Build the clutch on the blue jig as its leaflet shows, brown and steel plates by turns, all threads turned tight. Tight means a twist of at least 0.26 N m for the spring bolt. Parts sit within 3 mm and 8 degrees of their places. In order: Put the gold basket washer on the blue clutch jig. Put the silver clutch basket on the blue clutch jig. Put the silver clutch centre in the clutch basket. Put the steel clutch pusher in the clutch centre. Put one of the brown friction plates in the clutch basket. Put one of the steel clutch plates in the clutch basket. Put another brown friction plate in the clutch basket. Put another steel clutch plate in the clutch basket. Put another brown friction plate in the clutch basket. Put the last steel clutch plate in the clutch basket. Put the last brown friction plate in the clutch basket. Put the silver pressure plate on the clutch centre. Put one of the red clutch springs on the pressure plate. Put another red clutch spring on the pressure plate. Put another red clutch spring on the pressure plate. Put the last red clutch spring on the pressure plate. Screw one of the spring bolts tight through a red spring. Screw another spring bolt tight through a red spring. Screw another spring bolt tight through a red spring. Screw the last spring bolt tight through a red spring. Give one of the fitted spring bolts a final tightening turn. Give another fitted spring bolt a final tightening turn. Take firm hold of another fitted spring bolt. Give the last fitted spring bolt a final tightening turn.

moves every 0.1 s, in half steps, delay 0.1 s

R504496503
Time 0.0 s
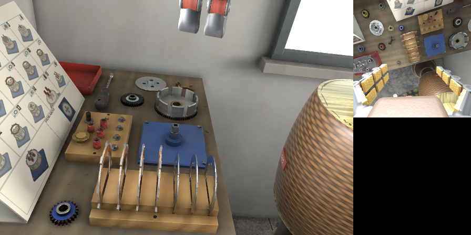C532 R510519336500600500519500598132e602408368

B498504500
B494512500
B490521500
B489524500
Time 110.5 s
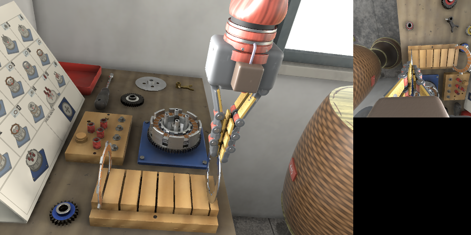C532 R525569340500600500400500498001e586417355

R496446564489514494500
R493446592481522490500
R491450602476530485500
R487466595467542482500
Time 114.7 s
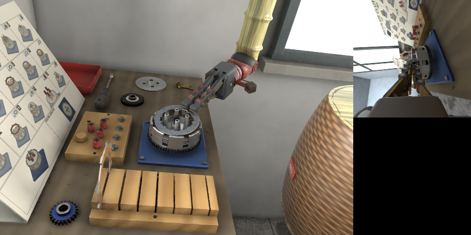C532 R518587397441518421511598514001e568470439

hold
R500498498500500500510
R500498498500500500507
hold
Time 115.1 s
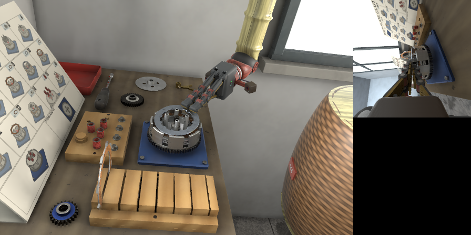C532 R518587397441518421511598514001e568470440

R502496498
hold
hold
hold
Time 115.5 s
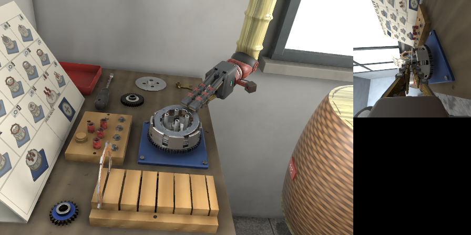C532 R518587397441518421511598514012e568470440

R506498503
R511498508
R514498513
R514494513
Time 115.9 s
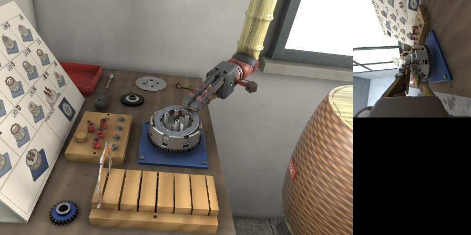C532 R519587399441518421511598514012e569470440

R507480507505498497500
R500462500509498494500
R497448495514498490500
R499444494516498489500
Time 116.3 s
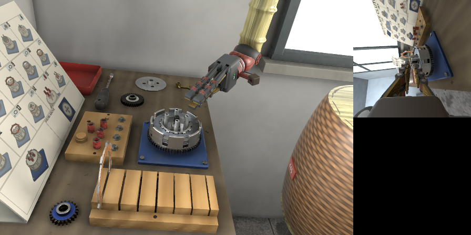C532 R520582400442523422514597518013e571465439

R499446496516498489500
R498452498514500490500
R498464498509500494500
R500474498505498495500
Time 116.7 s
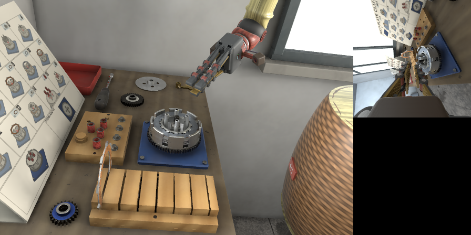C532 R519572400444535425521594528013e576448430

R500486498
hold
hold
hold
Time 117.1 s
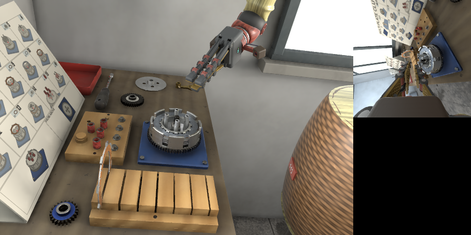C532 R519570400446537425522593530013e577444427

hold
hold
R491496484509488508505
R477494469517472517500
R464492453526458525500
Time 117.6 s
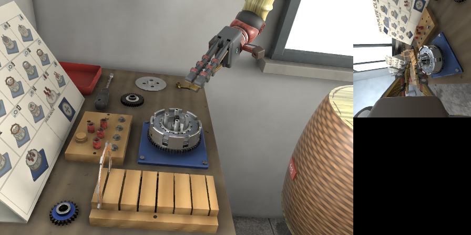C532 R518570398448538423517592534013e576444426

R455492445531450530500
R452490440535444533500
R452490440536442535500
R454490443536442535500
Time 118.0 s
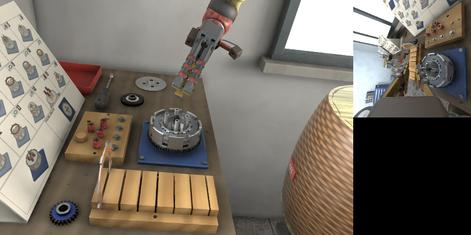C532 R507569386472549417476580555018e565442413

R454490443534442535500
R452492442534444535500
R450492440534444535500
R452492442536444535500
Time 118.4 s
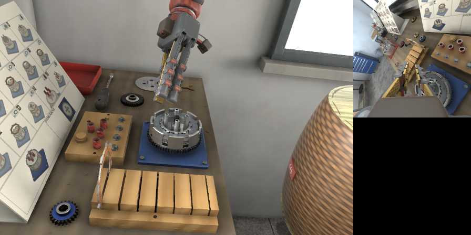C532 R498568376489562422441559555018e560439402

R452490442536442535500
R452494440534442535500
R450496438534444535500
R453502434533448532500
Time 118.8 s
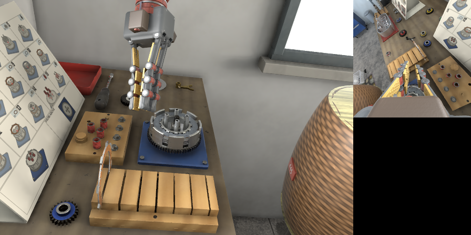C532 R487568364502579439411529534018e556436387

R457506435529452530500
R466508441524460525500
R474508453519468520500
R483504468514478515500
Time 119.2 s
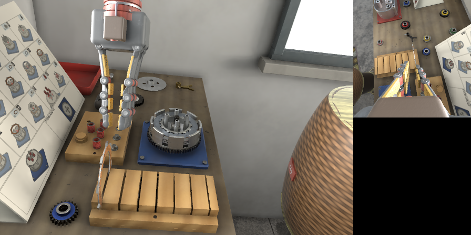C532 R479569350503590456400506506018e554435374

R491502482508486510500
R497498493
hold
R502496500500500502500
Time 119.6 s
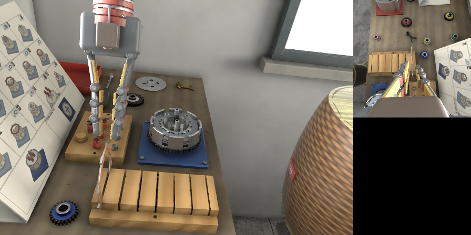C532 R476570347501592461400500497018e554435369

R502496500
hold
hold
hold
R503498505
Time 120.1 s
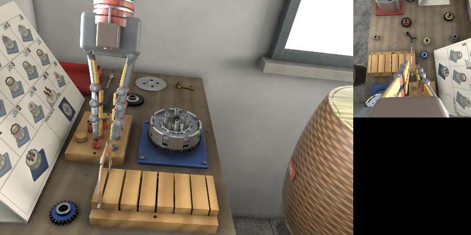C532 R476570347501592462400500497018e554435369

R505498507
hold
hold
hold
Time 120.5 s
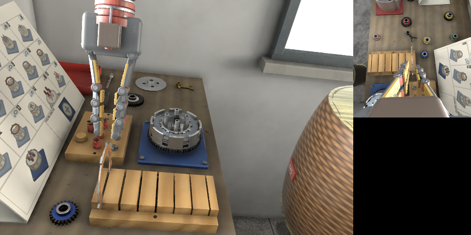C532 R477571347501592461400500497018e554435369

R502500498
R502506498
R502508498500502498500
R502510498
R501510496
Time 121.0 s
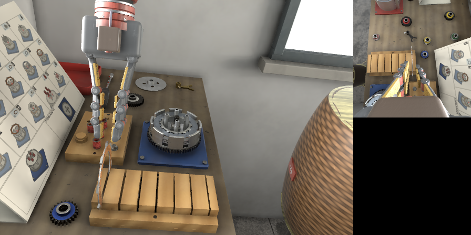C532 R477572347501592462400500498018e553435369

R503512494
R503510494
R503510494
R503510494
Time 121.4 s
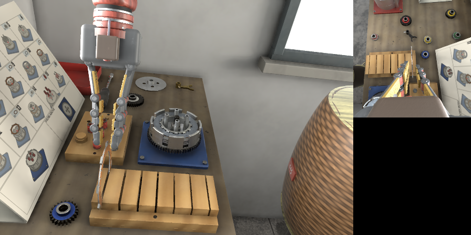C532 R477575346501592462400501498018e552437369

R503510496
hold
R502500500
hold
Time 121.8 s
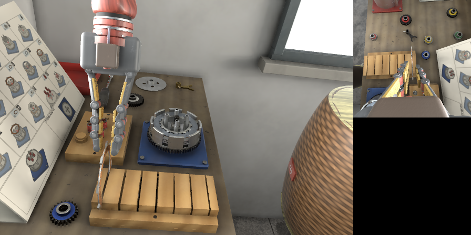C532 R477578345501592462400501498018e551438368

R502496500500500502482
hold
hold
hold
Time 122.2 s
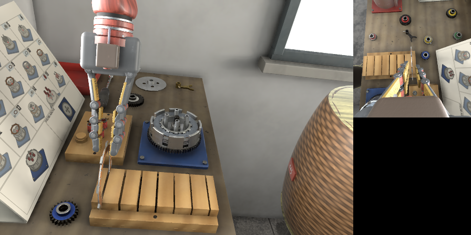C532 R477577344501592462400500498018e551438368

hold
hold
hold
hold
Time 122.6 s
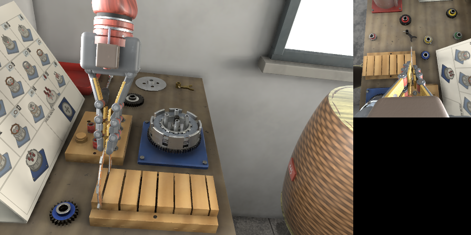C532 R476577344501592462400500498003e551438368

hold
hold
hold
hold
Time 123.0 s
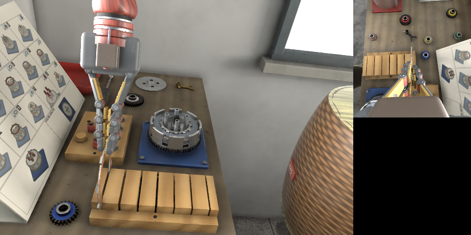C532 R477577344501592462400500498002e551438368

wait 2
R504474503
R504450503
R502436502
R503440505
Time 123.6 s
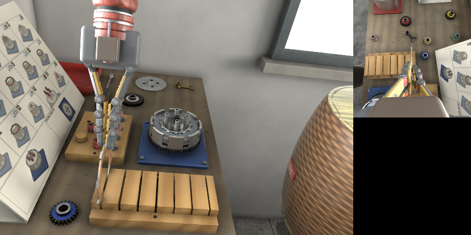C532 R477572345500592462400500498002e555434368

R500448531497504495500
R499452563492510488500
R499454591485518483500
R506454603480524478500
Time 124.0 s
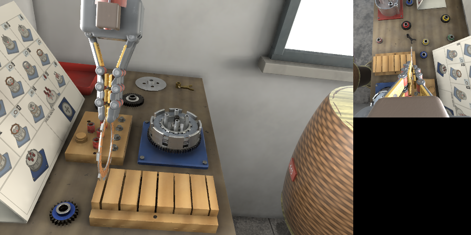C532 R476563350502592460400503501002e557432371

R521474595471534468500
R534498581464544461500
R546518570459550456500
R551522564460550454500
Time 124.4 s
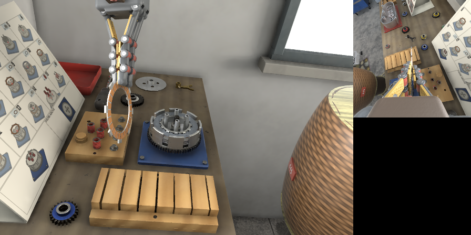C532 R480558371509578439408530525002e553438390

R556526561458550454500
R558526561458552454500
R561528558458552454500
R563528554460552454500
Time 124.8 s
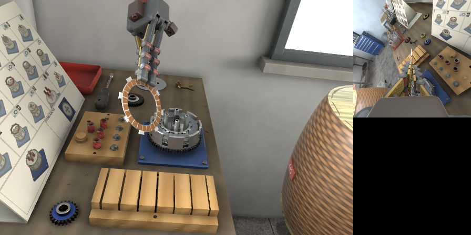C532 R490563382505557418432562539002e551447404

R566528551460550454500
R566528549460550454500
R562532540463546459500
R557536531466542463500
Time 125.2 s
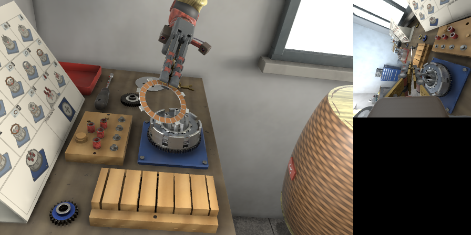C532 R503569394487532406472589535002e556457422

R547536521473534469500
R538536515478528474500
R525536509485518483500
R514536503492510490500
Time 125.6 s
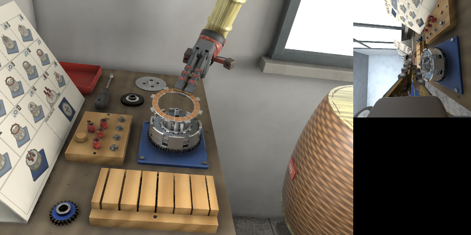C532 R513577399468518407501598518002e561467434

R506532501
R502524498
R503512496500500500500
R503502496
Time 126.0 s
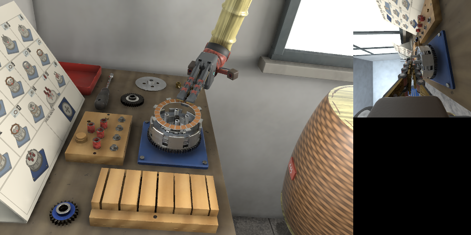C532 R514584400465515408506599514002e561473438

hold
hold
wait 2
R501498496
R499496494
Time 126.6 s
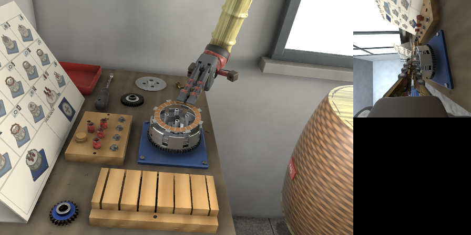C532 R514585400465515408506599514002e561474438

hold
hold
hold
R502508498
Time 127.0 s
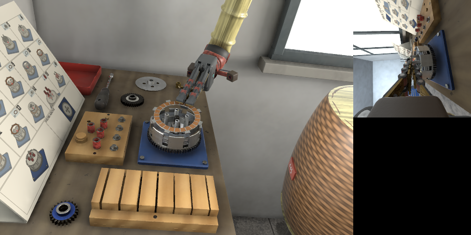C532 R514585399465515408506599514002e561474438

R502516498500502500500
R502512498
R502502498502502500500
hold
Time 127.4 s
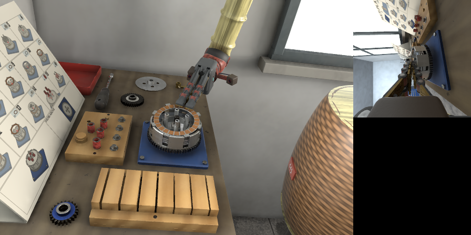C532 R514587400464515408506599514002e561476439

Re490502508
hold
hold
R500496500
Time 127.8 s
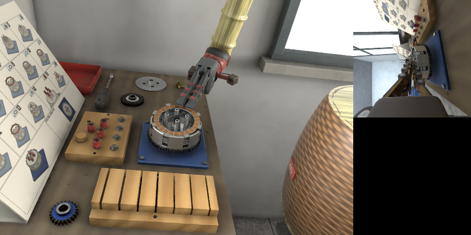C532 R514587400464516408506599515002e560475439

R500496498500500500510
R500496498500500500507
R500498498
hold
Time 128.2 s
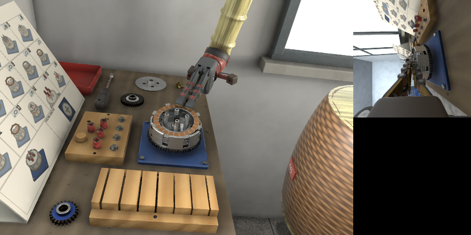C532 R514587400464516408506599514010e560476439

hold
hold
R502496498
R505496507
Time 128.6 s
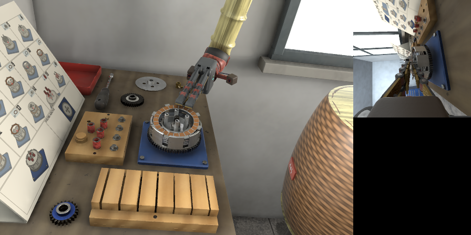C532 R514587400464516408506599514012e560476439

R509498516
R510498522
R512494521502502500500
R511480508507508497500
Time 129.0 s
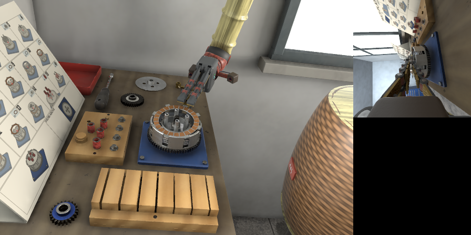C532 R516587404463516408506599515013e562476441

R510462492511514494500
R511446482516520491500
R514440480520524489500
R513444484518522489500
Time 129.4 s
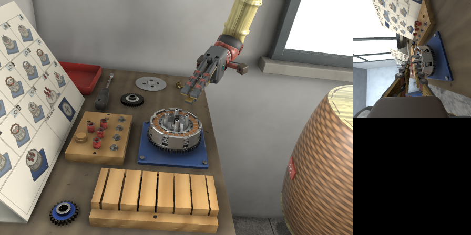C532 R518578402453528416514596524013e570458435

R510452488516518491500
R506466491511514494500
R503476492507508497500
R503488494502504498500
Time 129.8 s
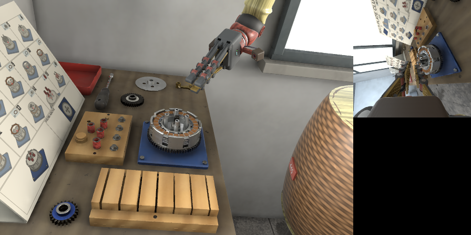C532 R519571400446537425522593530013e577445427

R502492498
R502496498
Re493498505
hold
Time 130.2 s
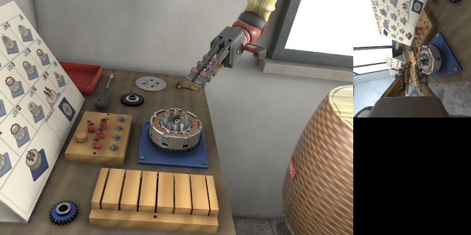C532 R519570400445537425522593530013e577444427

hold
R487506526517488497529
R471514558534478494500
R453524591550466491500
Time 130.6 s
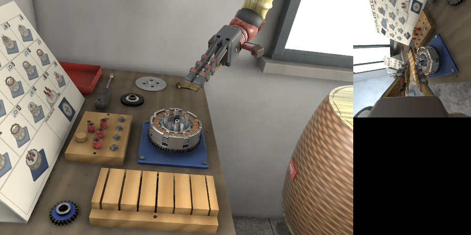C532 R516572406452546426521589541013e576443426

R448532608561460489500
R441532621567456490500
R441530623569456490500
R438530625571456489500
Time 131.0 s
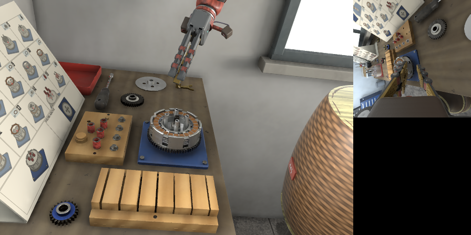C532 R506578426473574438510566575032e570442423

R438530625571456489500
R439528621567458490500
R445526612563462491500
R454526593554468492500
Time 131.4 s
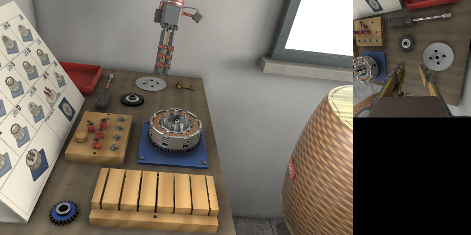C532 R492586454495597478484521596042e557447420

R467526571544474494500
R480526545529484497500
R490520523516490499500
R499512506
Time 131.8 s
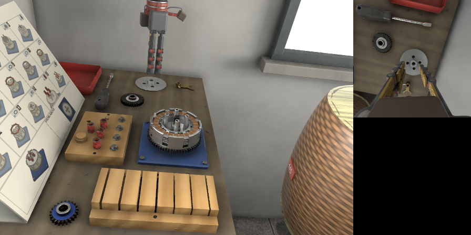C532 R487592465500600499472501596042e552453419

hold
hold
R502496498
hold
hold
